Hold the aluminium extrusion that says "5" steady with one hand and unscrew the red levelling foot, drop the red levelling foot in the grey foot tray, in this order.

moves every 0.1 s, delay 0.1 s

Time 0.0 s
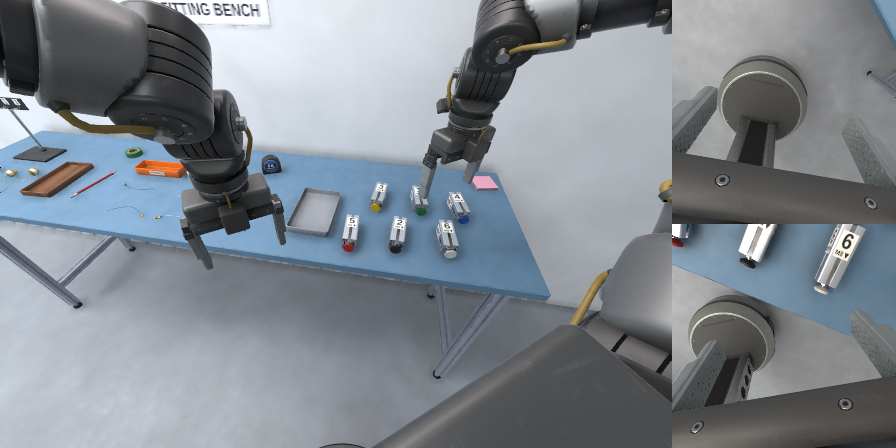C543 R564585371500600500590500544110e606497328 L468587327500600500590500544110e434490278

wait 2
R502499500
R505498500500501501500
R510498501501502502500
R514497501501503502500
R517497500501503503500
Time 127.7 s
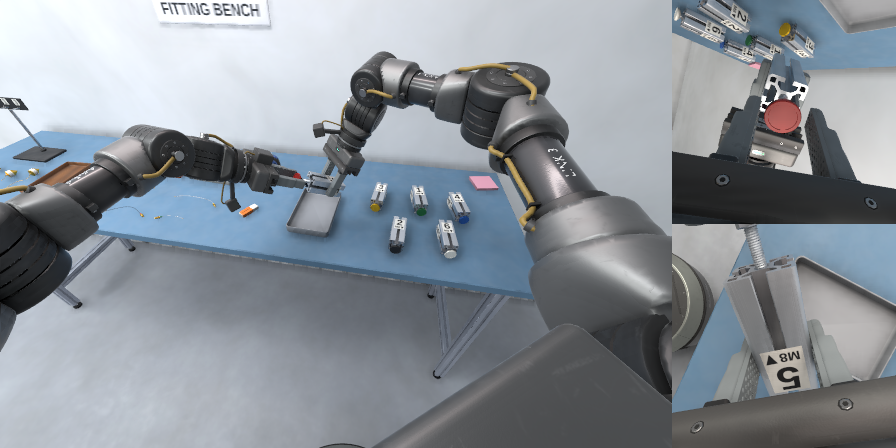C544 R498607399457589487454491589040e569538359 L484593390575550544460481590040e413554297

L500500500533522519483
L500500499509506505500
L499500500484489490500
L499499500464475479500
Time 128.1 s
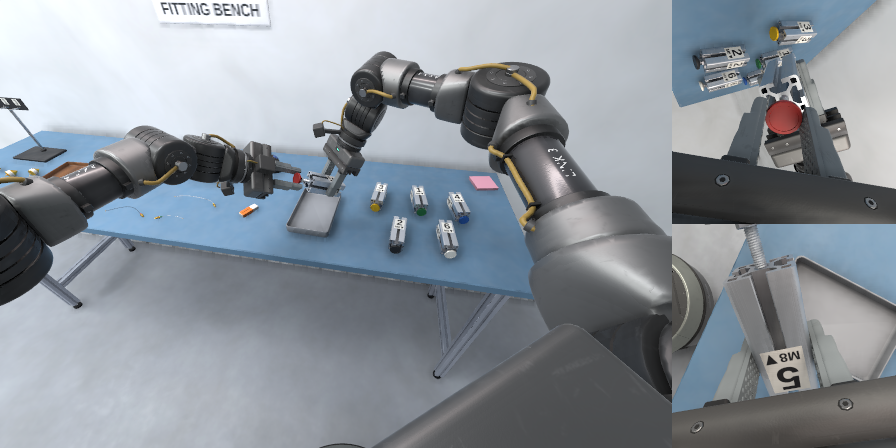C544 R498607399457589487455491589040e568538359 L484593390575550543486449585029e412552297

L499499500454469474500
L500499500451467472493
L500500500451467471504
L500500500451467472500
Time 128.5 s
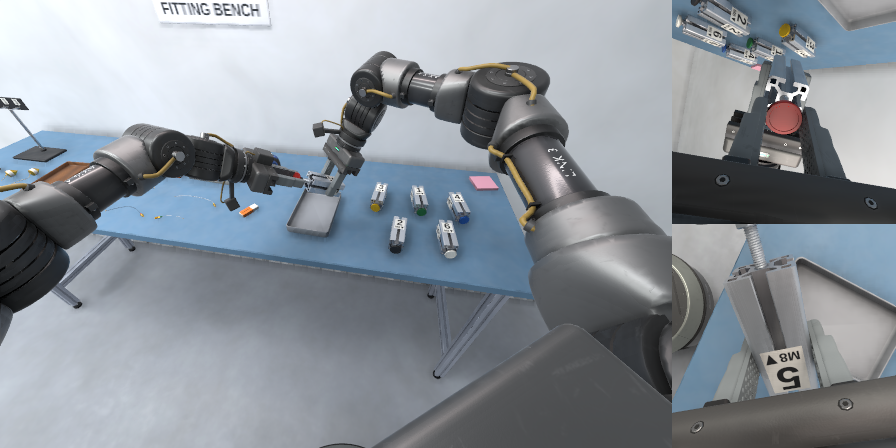C544 R498607399457589487455491589040e568538359 L484593390575550543443515581029e414558298

L499500500451466472500e510517502
L499499500451467472500
L500500500451467472500
L499500500451467472500
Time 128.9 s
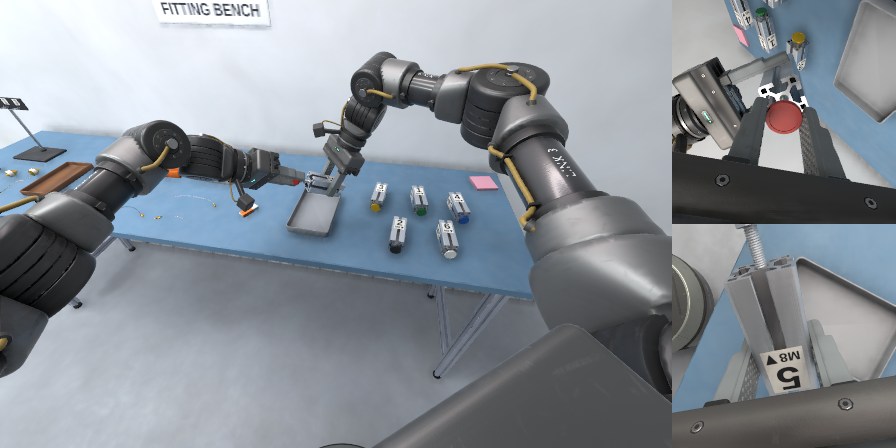C544 R498607399457589487455491589040e569538359 L484593390575550543439577519029e419563299

L499499500451467472500
L499499500450467472500
L499499500450467472500
L499499499450467472500
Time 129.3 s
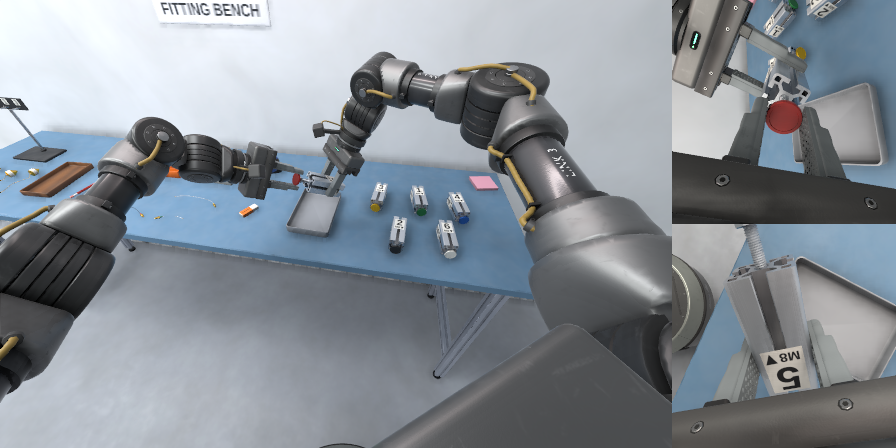C544 R498607399457589487455491589040e569539359 L483593390575550543480580443029e423566300

L499499499451467472500
L499499499451467472500
L499499499451468472500
L499499499450467472500
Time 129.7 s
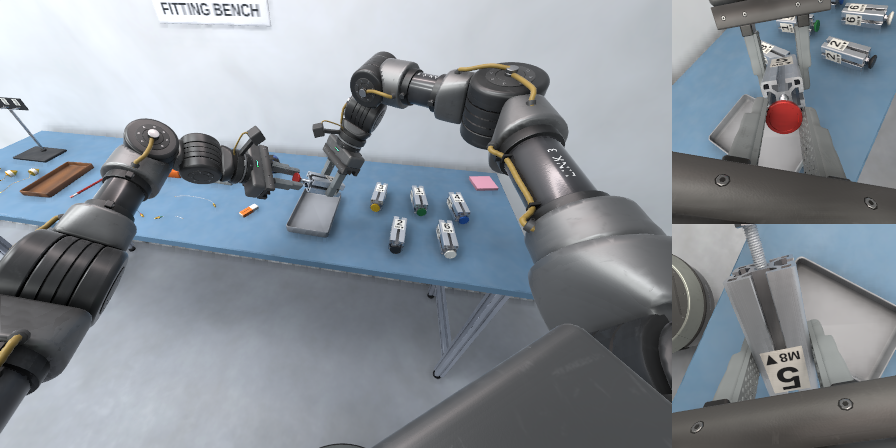C544 R498607399457589487455491589040e568538359 L483593390575550544537523410029e426568300

L499498499451468472500
L498498499451467472500
L498498499452468472500
L498499499457471475500
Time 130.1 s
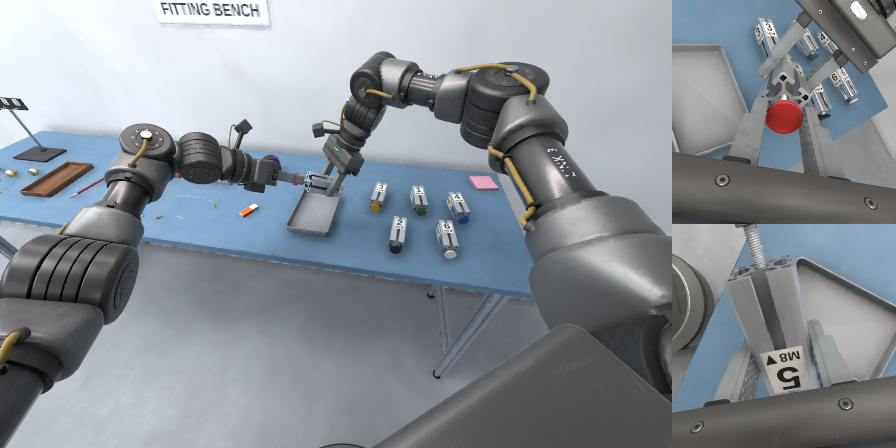C544 R498607399457589487454491588040e568538359 L483592390575550543566449445029e429569301

L498499499465476479500
L499499499479486488500
hold
L499498500499499499500
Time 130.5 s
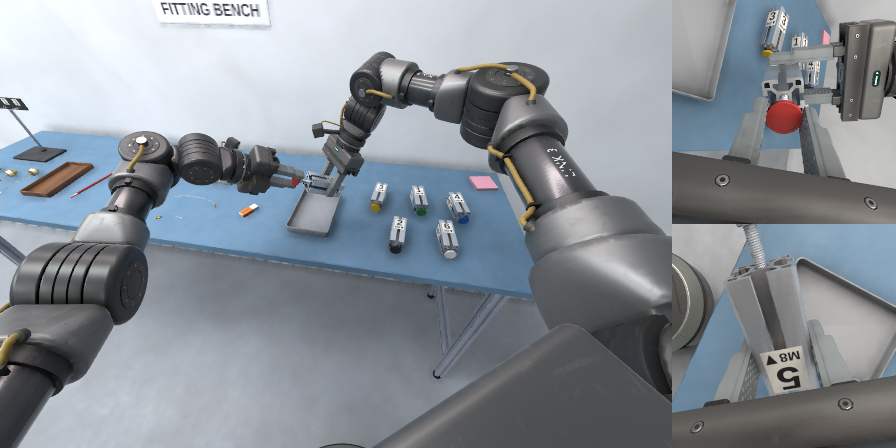C544 R498607399457589487454491588040e568538359 L483593389575550543559420490029e430570301

hold
hold
L498498500513509508511
L499499500527518515500
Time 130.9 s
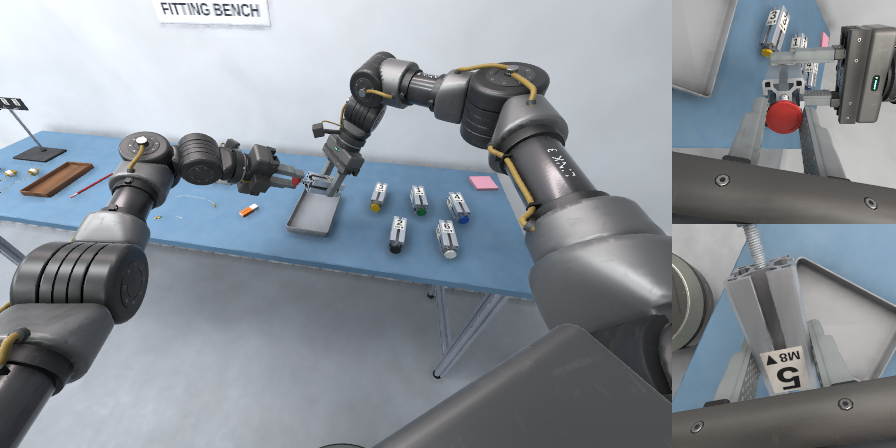C544 R498607399457589487454491588040e568538359 L483593389575550543559420490029e430570301

L499499500540526522500
L501500500546530526500
L501499500549532528500
L501499500550533529500
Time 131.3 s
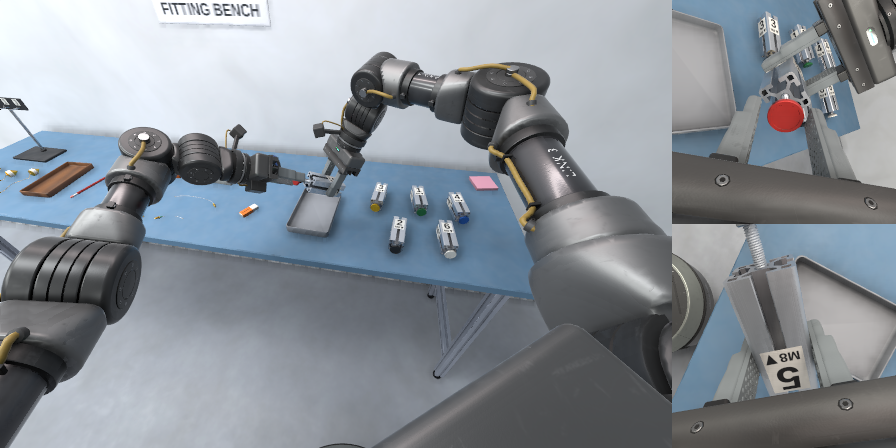C544 R498607399457589487455491589040e569538359 L483593390575550543564461434040e428568300

L501500500550533529500
L501500500550533529500
L499500500549533528500
L499499500549533528500
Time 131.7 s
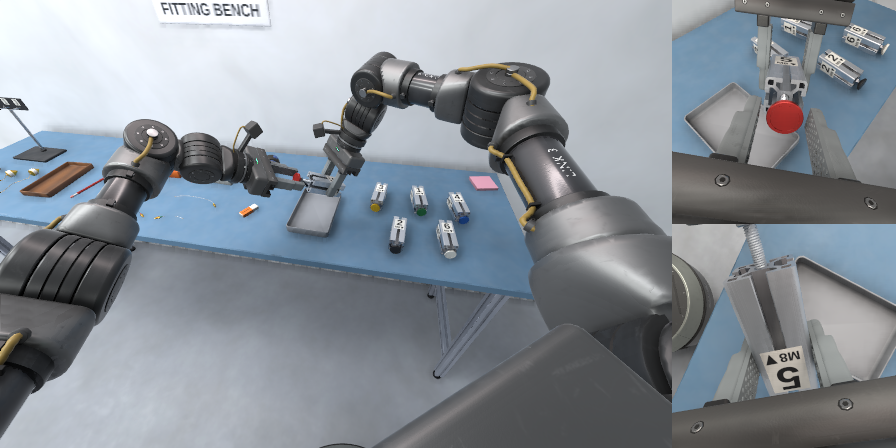C544 R498607399457589487454491589040e569538359 L483593390575550544527537411040e425567300

L500499499549533528500
L500499499550533528500
L500500499550533528500
L499500500549532528500
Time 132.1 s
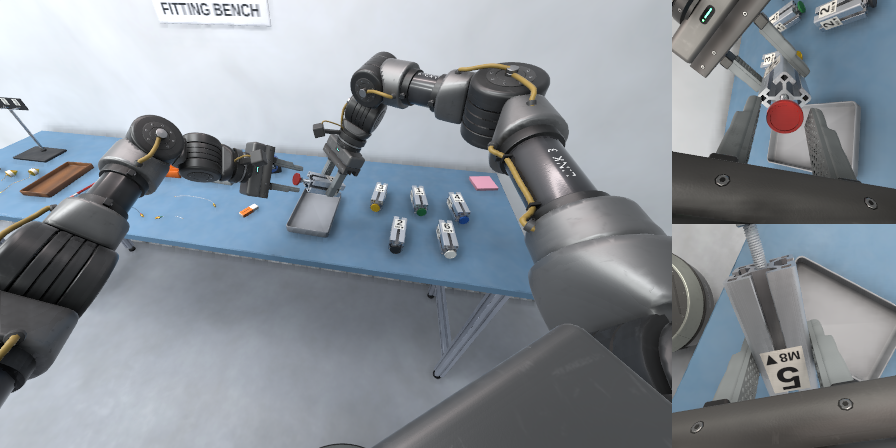C544 R498607399457589487454491589040e569538359 L483593390575550543469584456040e421564299

L500499500550533528500
L500499500549533528500
L500499499550533528500
L500499499549532528500e490492497
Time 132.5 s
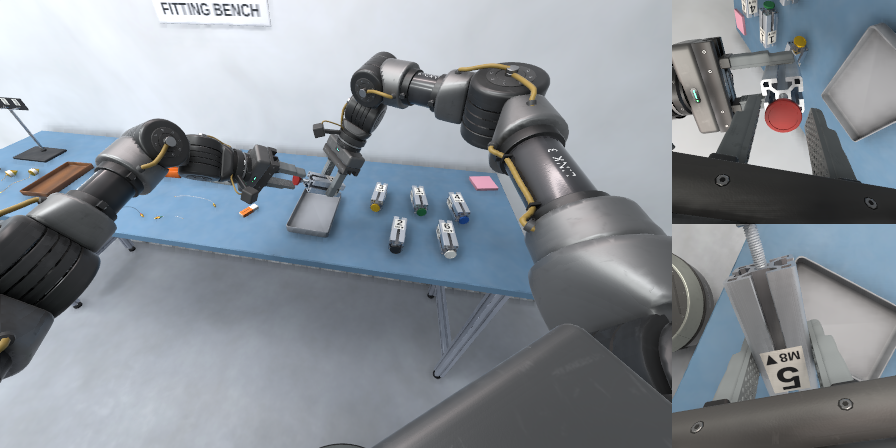C544 R498607399457589487454491589040e569538359 L483593390575550543435568534040e416560298

L500500499549532528500
L500500500550533528500
L499500500550533528500
L500499500549533528500
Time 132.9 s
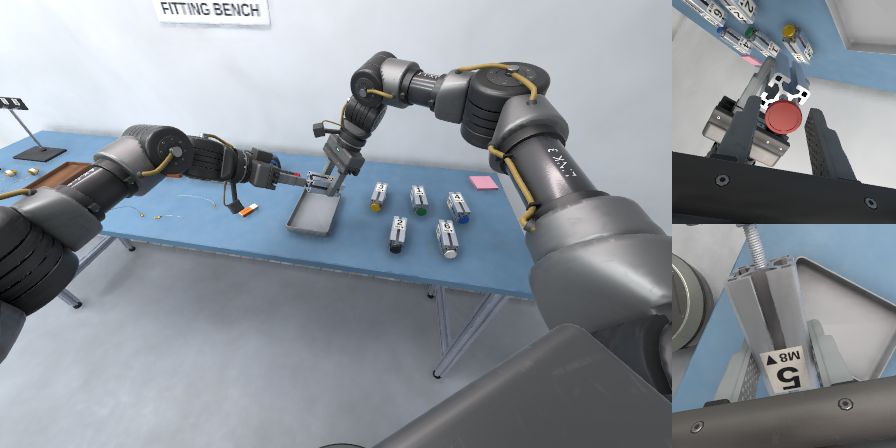C544 R498607399457589487454491589040e569538359 L483593390575550544449501586040e413556298

L500499499543529525500
L500499499533522519483
L500500499509506505500
L499499500484489490500
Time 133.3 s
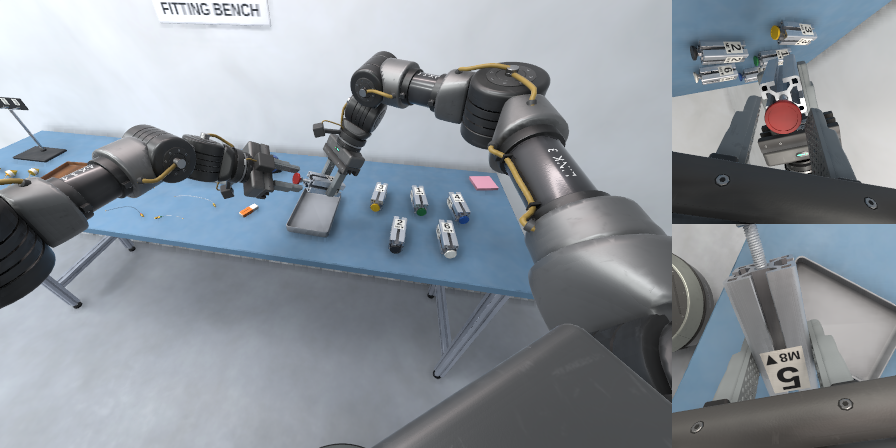C544 R498607399457589487454491589040e568538359 L483593390575550543489445583037e412552297

L500500500464476479500
L500499500455469474500
L500500500451467472500
L500500500450467471493
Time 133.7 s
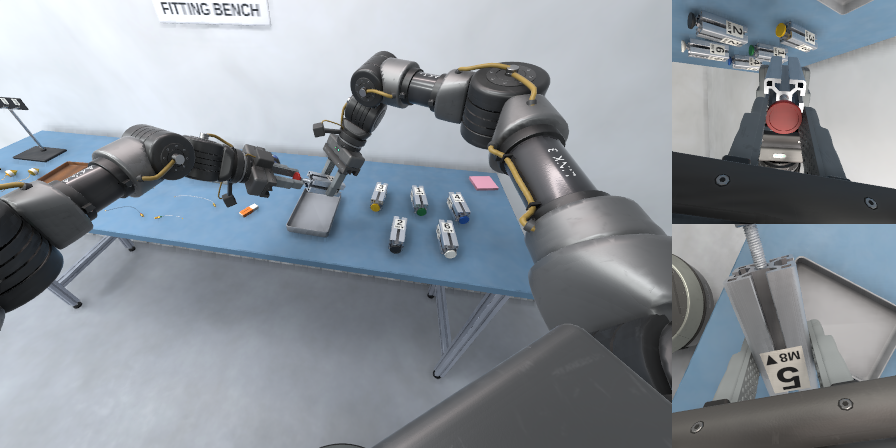C544 R498607399457589487454490588040e569538359 L483592390575550543452496588029e413556298

L500500500451467471504
L500500500451467472500
L499499500450466472500
L499499500450467472500
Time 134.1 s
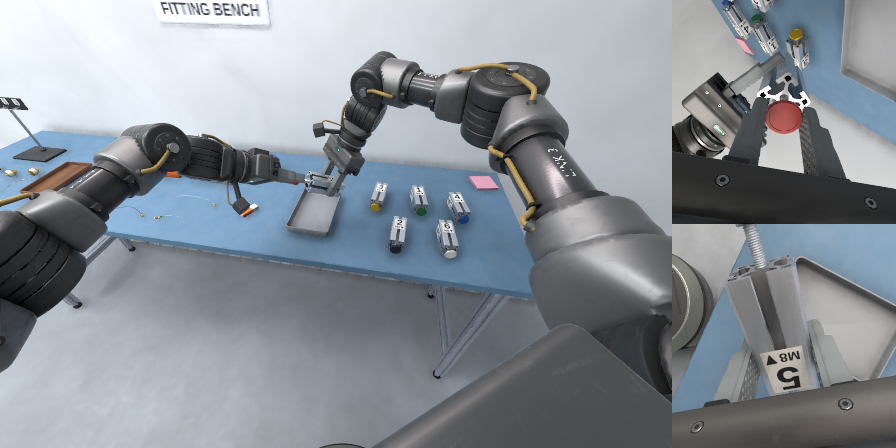C544 R498607399457589487455491589040e569538359 L483592390575550543435566538029e417562298

L500500500451467473500
L500500500451467472500
L499500500451467472500
L499500500450467472500
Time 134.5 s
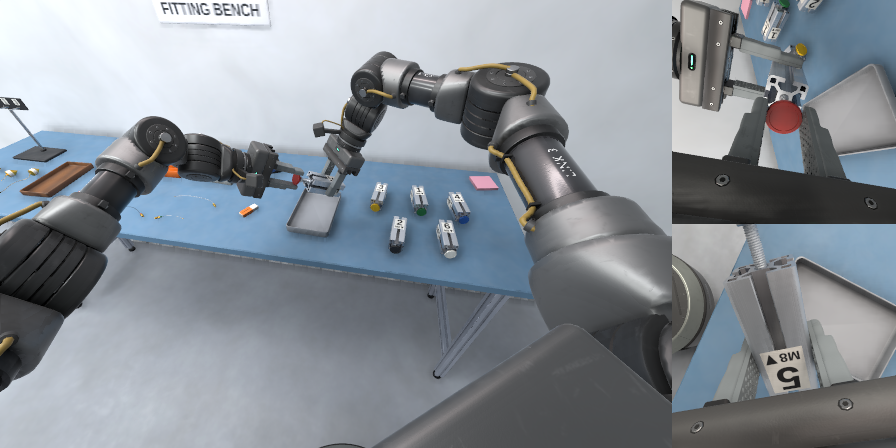C544 R498607399457589487455491589040e568538359 L483592390575550543467585460029e421565299

L499499500451467472500
L499499499451467472500
L499499499451467472500
L499499499450467472500
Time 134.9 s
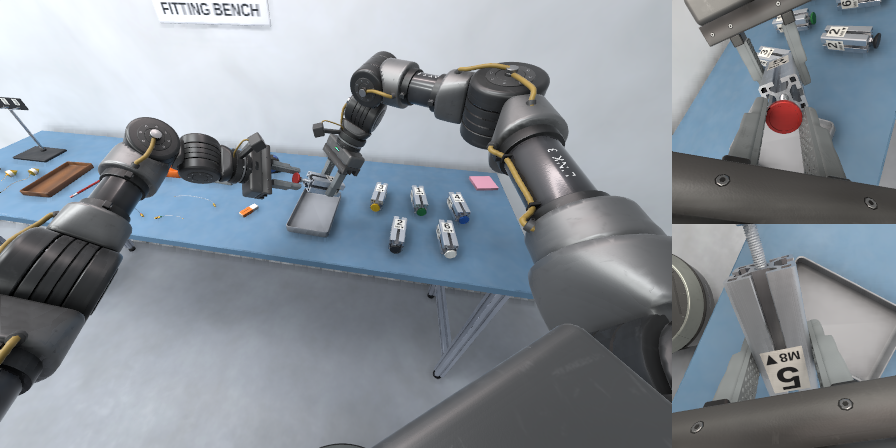C544 R498607399457589487455491589040e568538359 L483592390575550544524541412029e424568300

L499499499451468472500
L499499499451468471500
L499499499451467471500
L498498499452468472500
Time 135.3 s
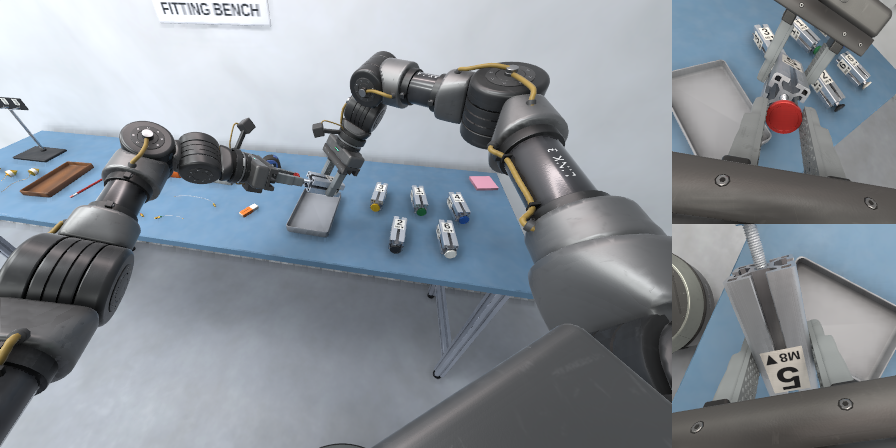C544 R498607399457589487454491589040e568538359 L483592389575550544563466430029e427569300

L498499499457472475500
L499499500465477480500
L499499500479486488500
L499498499491494495500
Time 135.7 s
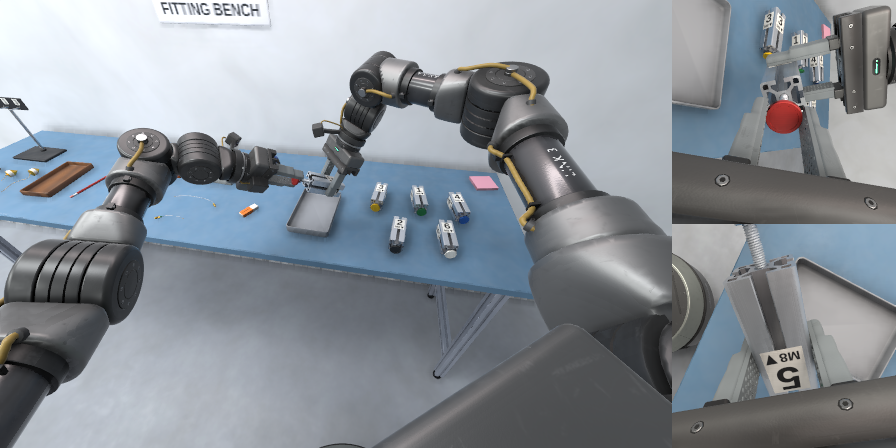C544 R498607399457589487454491589040e568538359 L483592389575550543560422486029e430570301

hold
hold
hold
L499499500513509508511
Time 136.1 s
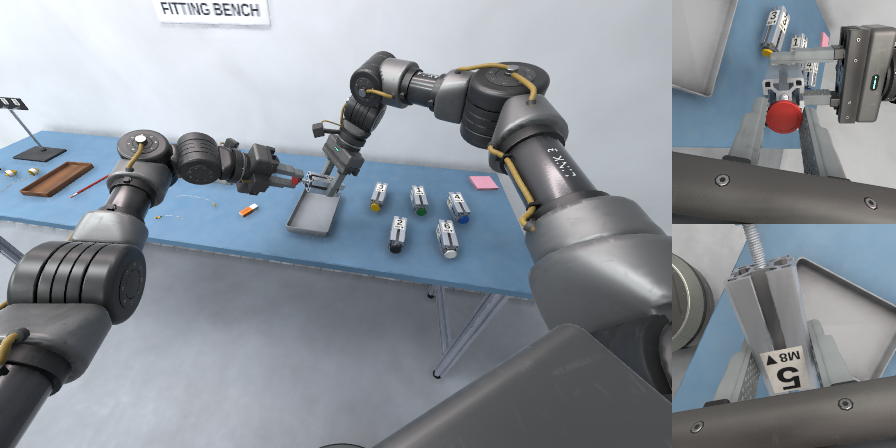C544 R498607399457589487454491588040e568538359 L483592389575550543559420491029e430570301

L500499500527518515500
L500499500540526522500
L501500500546530526500
L500500500549532528500
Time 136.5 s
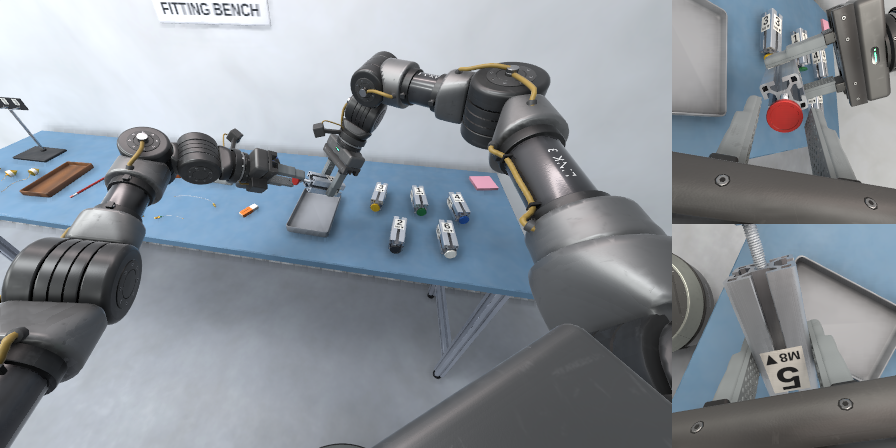C544 R498607399457589487455491589040e569538359 L483592389575550544566445449040e428569300

L501499500550533529500
L501500500549533528500
L500499500550533529500
L500500500550533529500e494497499
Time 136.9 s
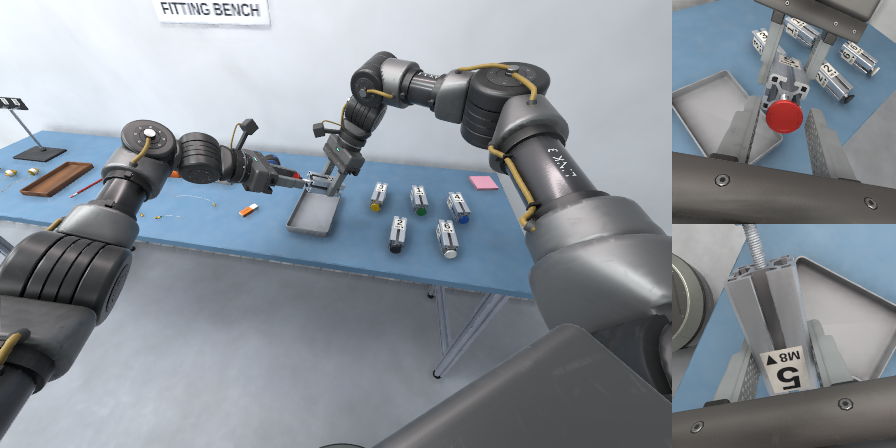C544 R498607399457589487455491589040e569538359 L483592390575550543540518410040e425567300

L500500499550533528500
L500500500550533528500
L499499500550533528500
L500499500550533528500
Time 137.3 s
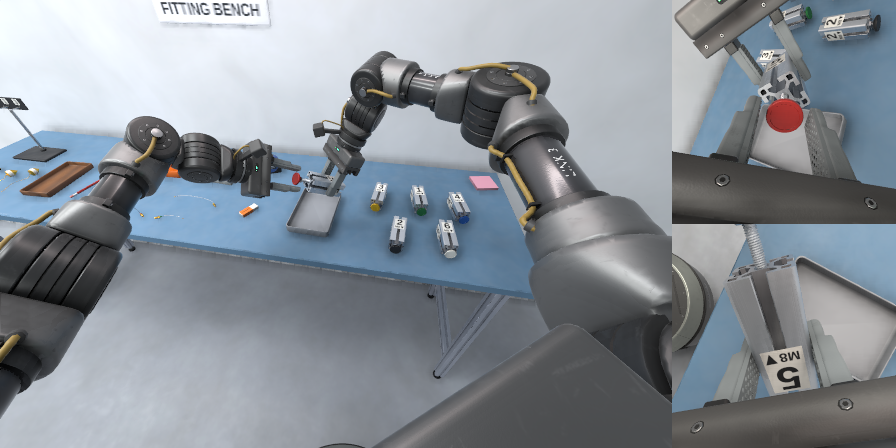C544 R498607399457589487454491589040e569538359 L483592390575550543483578440040e422565300

L500499499549532528500
L500499499549532528500
L500499499550533529500
L500500500550533528500
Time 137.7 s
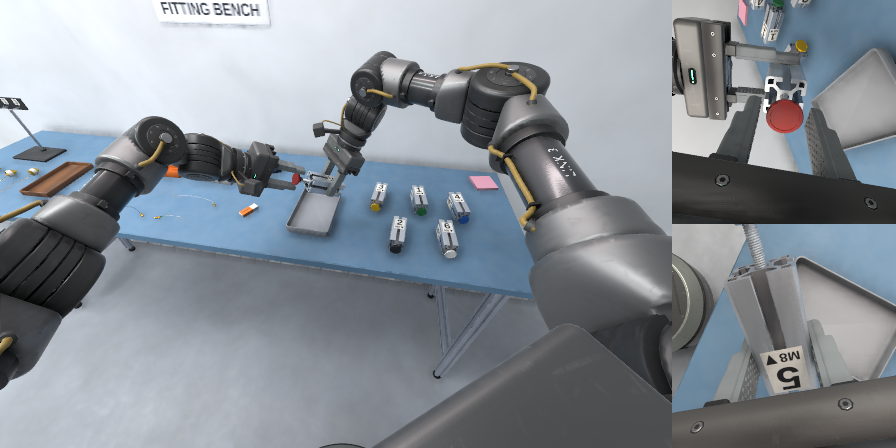C544 R498607399457589487454491589040e569538359 L483592390575550543440578514040e417562299

L500500500550533528500
L499500500549532528500
L500499499549533528500
L499499499549533528500
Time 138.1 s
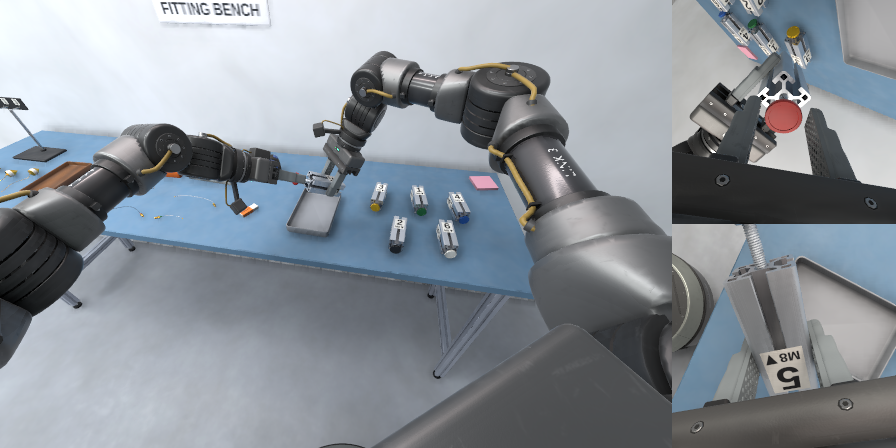C544 R498607399457589487454491589040e569538359 L483592390575550544441520578040e414557298

L500500499549532528500
L500499499543528524500
L500499500533522519483
L499499500509506505500
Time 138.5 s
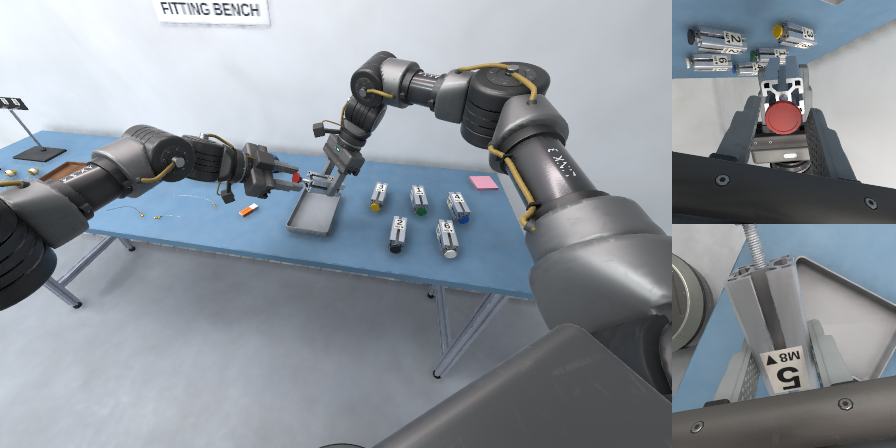C544 R498607399457589487454491589040e569538359 L483592390575550544483451586040e412551297

L500500500484489490500e501510502
L500500500464476479500
L500500500454469474500
L500500500451467472493
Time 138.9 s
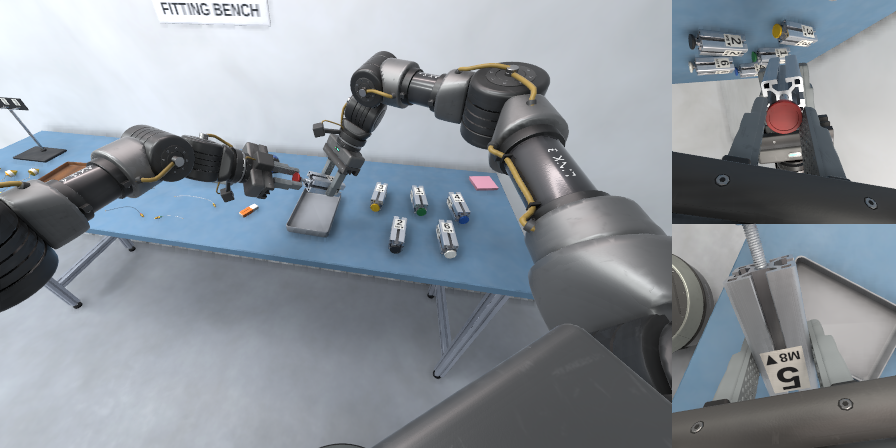C544 R498607399457589488455491589040e569538359 L483592390575550543464477590029e413556298

L500500500451467471504
L500500500451467472500
L500499500450466472500
L500499500451466472500
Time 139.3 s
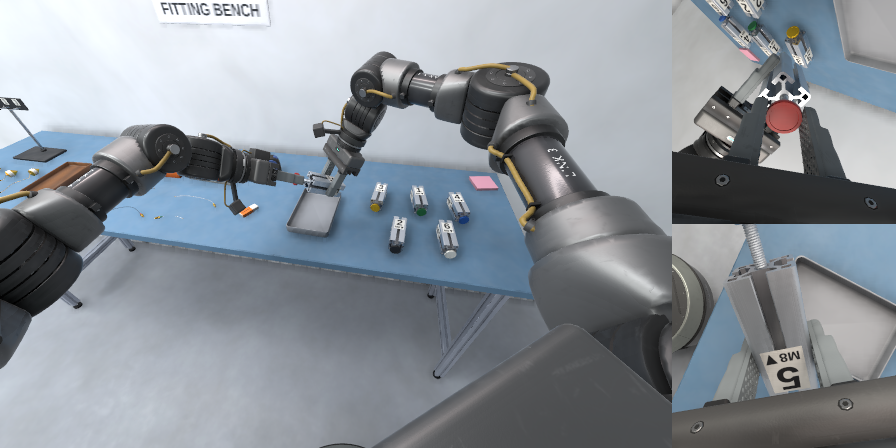C544 R498607399457589487455491589040e569538359 L483592389575550543434550556029e416561298

L500500500450466472500
L500500500450467471500
L499500500451467472500
L499500500450467472500
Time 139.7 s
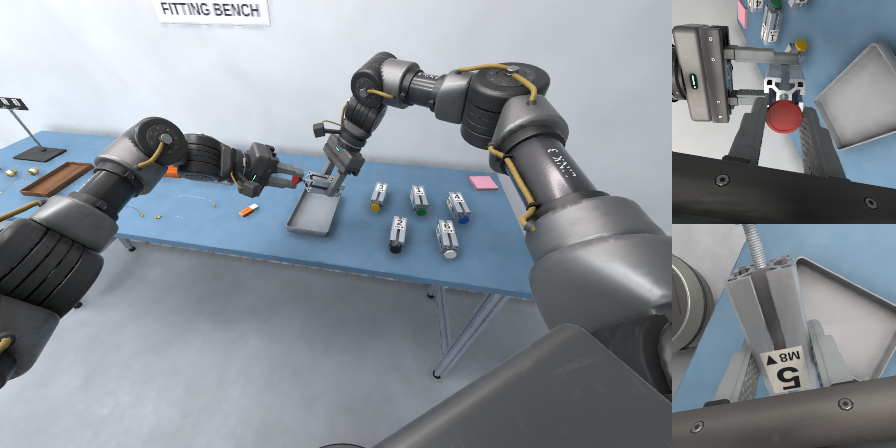C544 R498607399457589487455491589040e569538359 L483592390575550543455587479029e420565299

L499499500450467472500
L499500500450467472500
L500500499450467472500
L499499499451467472500
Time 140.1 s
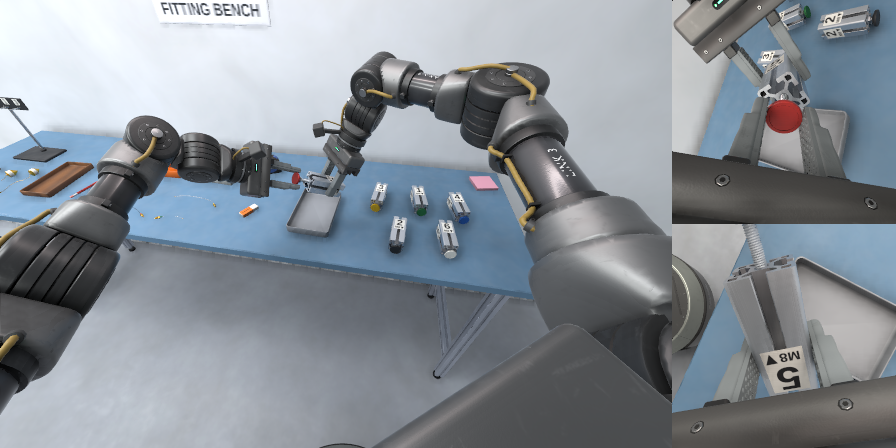C544 R498607399457589487455491589040e568538359 L483592390575550543509557418029e424567300

L499499499450467472500
L499499499451467472500
L500499499451467472500
L500499499451467472500
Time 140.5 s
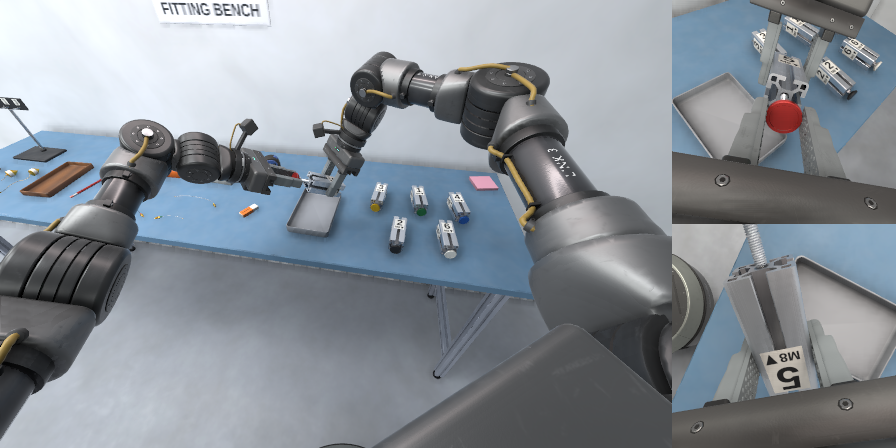C544 R498607399457589487455491589040e569538359 L483592389575550544557485419029e427569300

L500499499451468471500
L500499499457472475500
L500499499465477480500
L500499500479486488500
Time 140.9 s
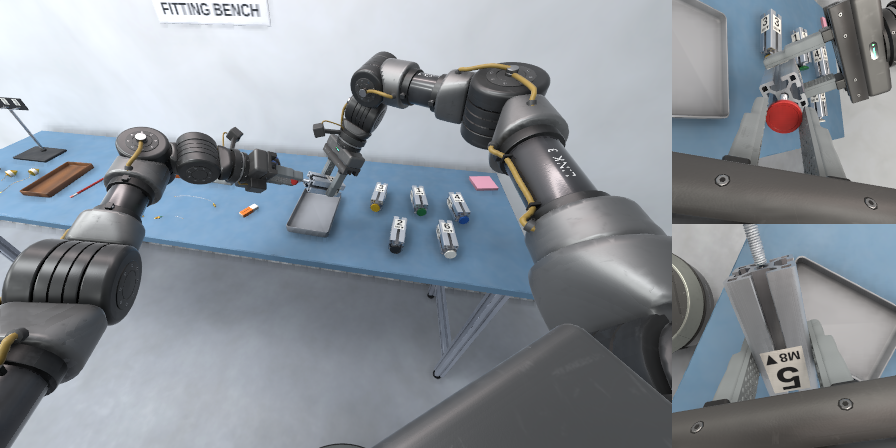C544 R498607399457589487454491589040e569538359 L482592389575550543563427475029e429570300

L500500500491494495500
hold
hold
L500499499501500500500
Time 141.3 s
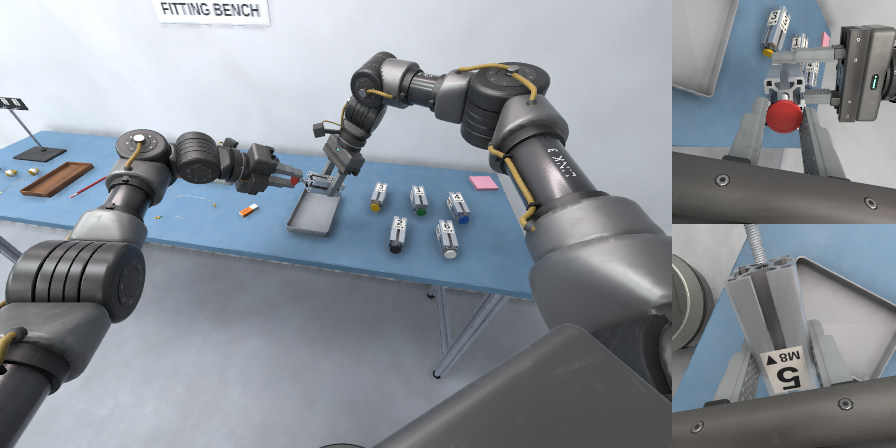C544 R498607399457589487454491589040e569538359 L482592389575550543559420491029e429570301

hold
hold
hold
R510506502501498499500 L495496497
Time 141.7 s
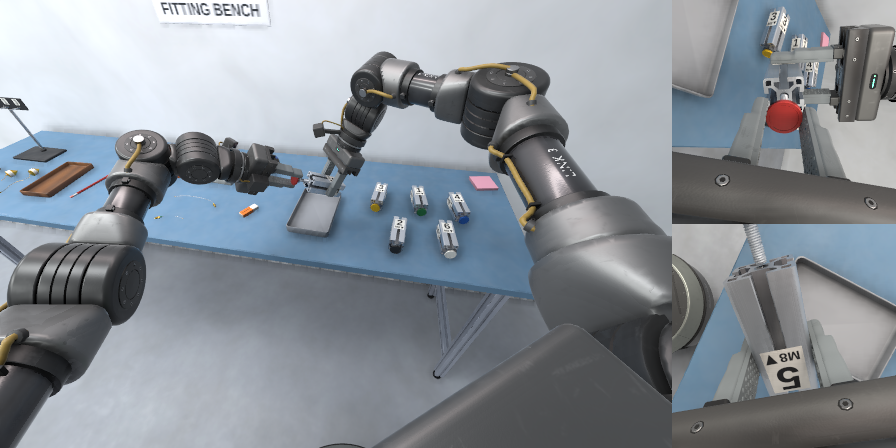C544 R498607399457589487454491589040e569538359 L482592389575550544559420490029e429571300

R520512504503494498500 L490493494
R527515499506486494500 L491494495
R526514491509478490500 L496498497
R524513487511474488500
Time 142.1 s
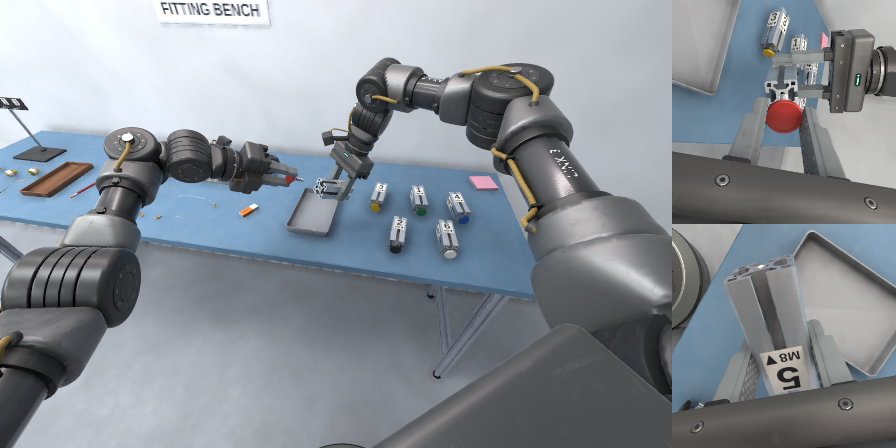C544 R506612399463592487443488581040e570539359 L480590388575550544559420490029e427572300

R523514487512472488500 L499499499
R520516490512472488500
R516520493511473488500
R510523497511473488500
